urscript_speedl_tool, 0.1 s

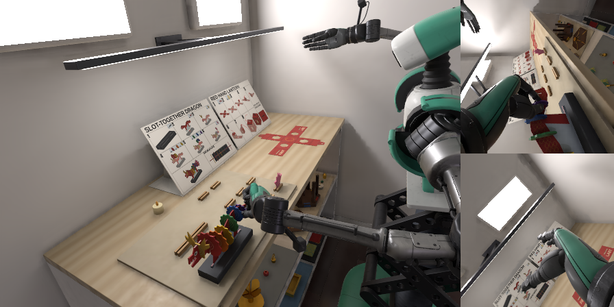R 312 88 1171, -99 14 -8, -7 2 100, 96, tips 15 -12 123, 21 106 124, 4 106 125, -13 107 122, -28 104 102. L -4 480 619, -63 63 45, -50 13 -86, 0, tips 15 -39 125, 16 -56 126, 7 -44 67, -10 -41 60, -21 -40 54. Base. Camera 580, -4 43 90, 100 10 0

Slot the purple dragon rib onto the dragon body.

speedl(in_tool([0.000, 0.000, 0.000, 0.00, 0.00, 0.00]), a=5) # right
rq_move(0) # right
set_thumb([0.000, 0.000, 0.000]) # right
set_index([0.000, 0.000, 0.000]) # right
set_middle([0.000, 0.000, 0.000]) # right
set_ring([0.000, 0.000, 0.000]) # right
set_little([0.000, 0.000, 0.000]) # right
speedl(in_tool([0.001, -0.008, -0.002, 0.00, 0.00, 0.00]), a=5) # left
rq_move(255) # left
set_thumb([0.000, 0.017, 0.001]) # left
set_index([-0.009, -0.022, 0.000]) # left
set_middle([0.000, 0.000, 0.000]) # left
set_ring([0.000, 0.000, 0.000]) # left
set_little([0.000, 0.000, 0.000]) # left
set_base([0.000, 0.000, 0.00])
